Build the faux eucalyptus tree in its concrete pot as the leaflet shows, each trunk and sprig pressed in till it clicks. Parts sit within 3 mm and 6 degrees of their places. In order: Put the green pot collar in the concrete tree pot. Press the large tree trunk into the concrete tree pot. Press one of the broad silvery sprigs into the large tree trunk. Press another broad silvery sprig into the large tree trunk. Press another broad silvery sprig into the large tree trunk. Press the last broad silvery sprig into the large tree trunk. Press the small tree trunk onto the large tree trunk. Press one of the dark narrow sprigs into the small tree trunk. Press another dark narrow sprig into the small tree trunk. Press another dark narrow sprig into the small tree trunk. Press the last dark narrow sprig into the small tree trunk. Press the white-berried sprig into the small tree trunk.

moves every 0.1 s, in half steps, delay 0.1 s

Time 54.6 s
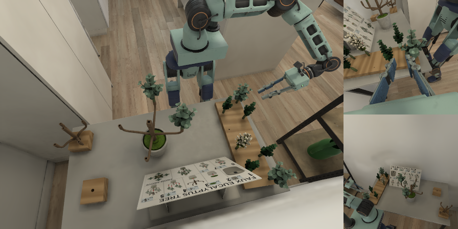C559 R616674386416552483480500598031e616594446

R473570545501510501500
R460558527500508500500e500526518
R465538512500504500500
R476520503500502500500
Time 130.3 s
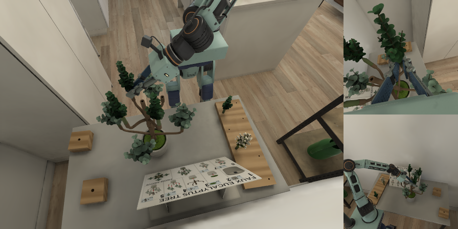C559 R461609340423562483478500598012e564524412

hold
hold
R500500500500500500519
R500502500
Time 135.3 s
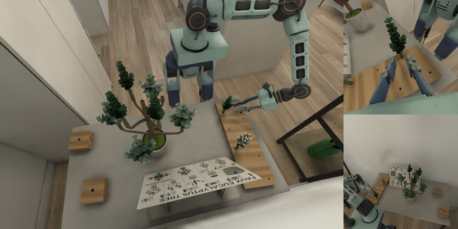C559 R579689371421561509512501599031e614588428

R456532507
R460530506
R467526505
R479518503
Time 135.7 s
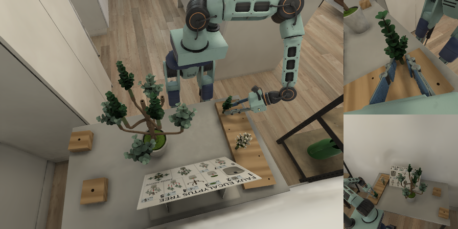C559 R571695372421561509511500599031e615591428

R487510501
hold
R499500501
R500500500500500500469
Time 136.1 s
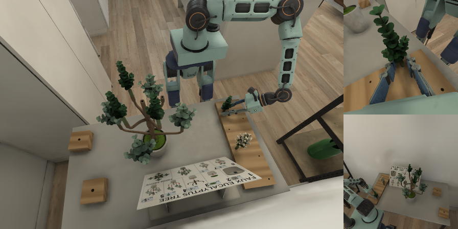C559 R570696373421561509511501599031e615591428

R500500500
hold
hold
hold
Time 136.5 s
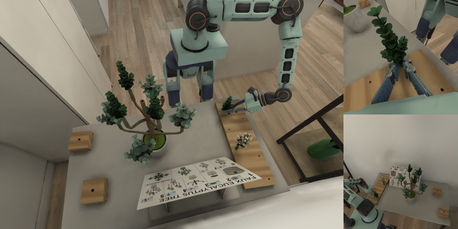C559 R570696373421561509511500599012e615591428

hold
hold
hold
R500488500
R500474500
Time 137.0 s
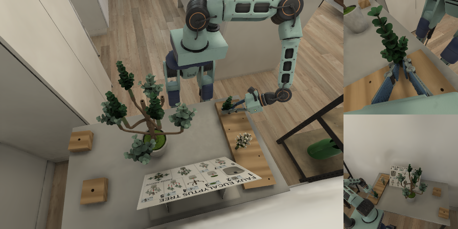C559 R570694373421561509511501599012e615591428

R496456498500502500500
R490440495
R477424489501504501500
R466412482500504503500
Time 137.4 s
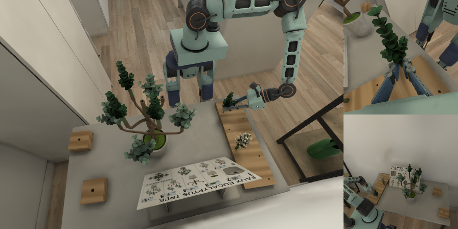C559 R567680371422561510513501599012e613581429

R456408478501506504500e486448496
R450410477501506504500
R448414477501506504500
R445414474500506503500
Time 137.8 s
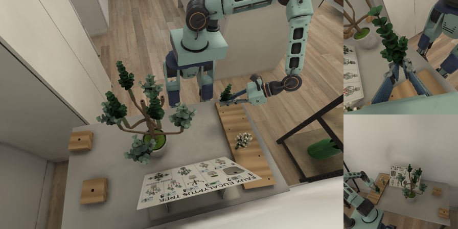C559 R557663366421560514517500598012e609568428

R444416473500506503500
R439416474500506503500
R439420474500504503500
R438422472501504504500
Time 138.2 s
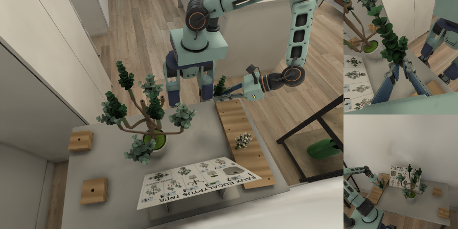C559 R542642360422560517522501598012e604557424

R434426471501504504500
R431428470500504503500
R428430470500504503500
R428432470500504503500
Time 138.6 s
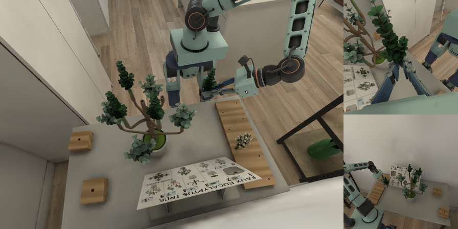C559 R527626353422559520526500597012e597550419

R425434467
R424438466501502501500
R421440466500502503500
R420444464500502503500
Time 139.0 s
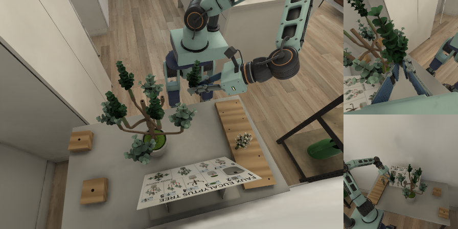C559 R510613346422558523528500596012e590544411

R418446465499502501500
R418450465499502501500
R428460470
R441470475501500501500
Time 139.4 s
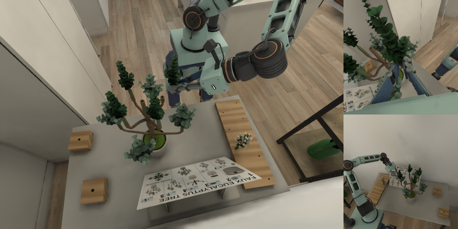C559 R495604340422558524530501595012e582541402

R460484482
R477494489499500501500
R490498495
hold
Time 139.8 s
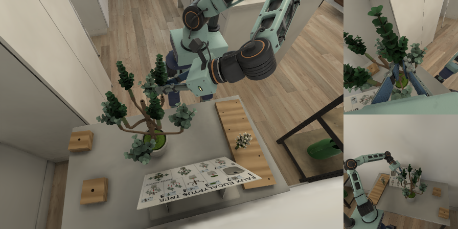C559 R488601337422558524530501595012e579541398

R500500500
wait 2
R501506501
R503512503
R503516500
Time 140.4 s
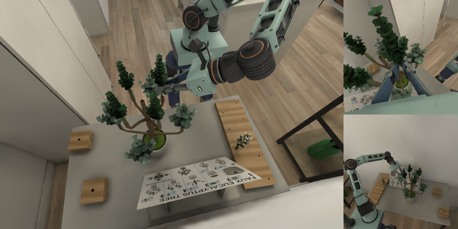C559 R489603337422558524530501595012e579542398

R501516501
R500512503
R500508500
hold
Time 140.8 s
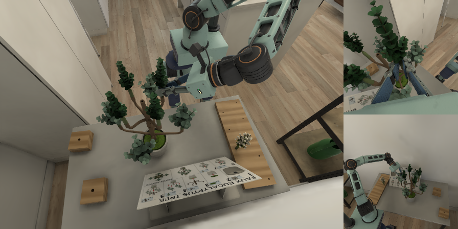C559 R489605338422558524530501595012e580543398

R500502500
hold
R500500500
hold
R500508500
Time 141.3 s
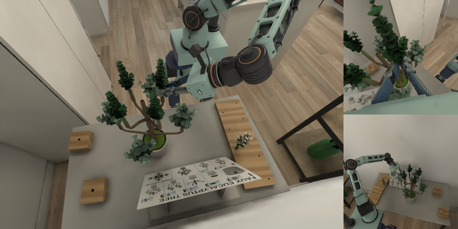C559 R489605338422558524530501595012e580543398

R500516500
R500522500
R500526500
R500524500
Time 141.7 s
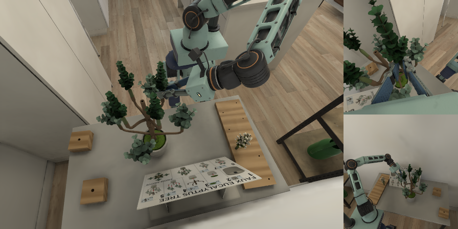C559 R489608338421557524530501595012e581544396

R501526499
R501526499
hold
R501518499
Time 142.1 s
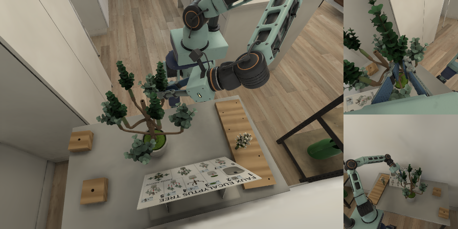C559 R489609338421556524530501595012e581545396

R501510499
R501504499
R501498499
R501496499
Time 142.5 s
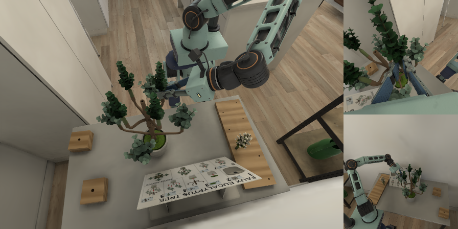C559 R489609338422557524530501595012e581544397

hold
hold
R503500500500500500519
R503502500
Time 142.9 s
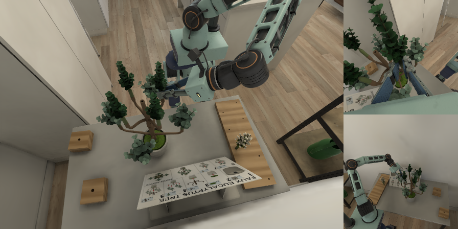C559 R489608338422558524530501595016e581544397

hold
hold
R500502500
hold
hold
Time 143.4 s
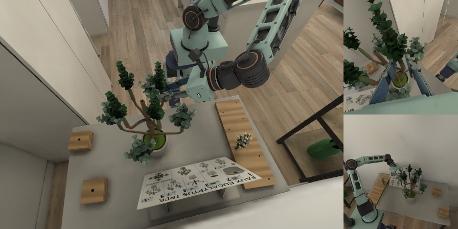C559 R489609337422558524530501595031e581544397

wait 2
R510492496
R522486494
R532480493
R541478495500498500500
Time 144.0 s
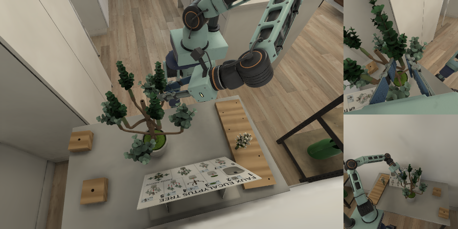C559 R493606337422558524530501595031e581544398

R565480504499494496500
R586488512499490493500
R600498516499486493500
R607510515499486493500
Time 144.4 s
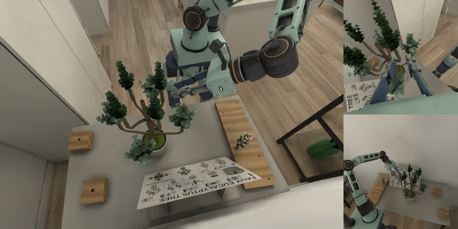C559 R508603338423561519524501597031e585540409

R605520513499486493500
R603528510499484493500
R600538507500484492500
R599544503500484492500
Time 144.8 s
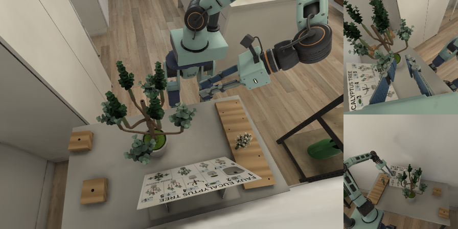C559 R531608341424565508512501599031e590540420

R599550500500484492500
R594554500500484492500
R591560497500482492500
R587564492500482492500
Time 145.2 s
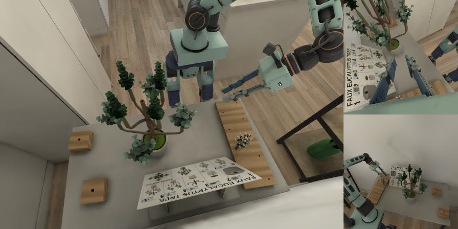C559 R554621340428570498497500600031e595544425

R586568491500484492500
R583570488500482492500
R579574486502482493500
R576578483500482492500
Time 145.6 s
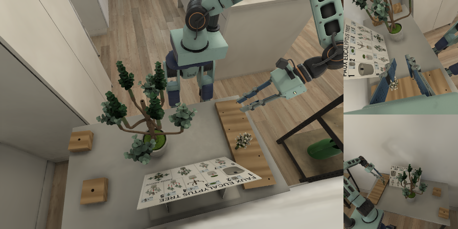C559 R571634338432573490485500599031e600552424

R569582479500482492500
R565584477502482493500
R557590474502482493500
R547592469500482492500
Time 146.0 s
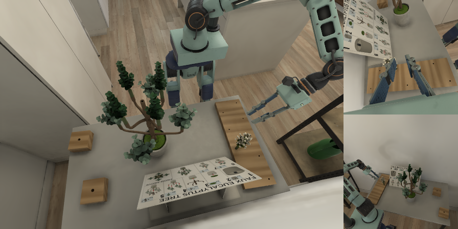C559 R587655333437576482471499596031e605563420

R532596466500484492500
R516596467502486493500
R497586470502490496500
R486572475500494497500
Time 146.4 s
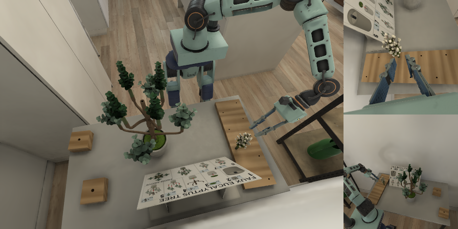C559 R591676326442578477462499593031e608575413

R481548482
R484530491
R492512497
R497502500499498499500
